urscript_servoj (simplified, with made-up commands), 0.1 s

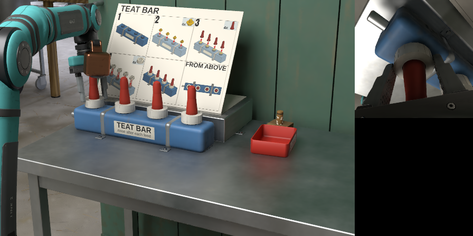R joints -24 12 84 -8 95 145, 689 246 100, -13 -21 -97, 86 -52 0, 55. Camera -518 -839 583, 79 52 -32, 55 -84 -1
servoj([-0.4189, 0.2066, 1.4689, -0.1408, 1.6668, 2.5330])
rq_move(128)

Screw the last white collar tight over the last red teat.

servoj([-0.4166, 0.2058, 1.4698, -0.1342, 1.6627, 2.5479])
rq_move(84)
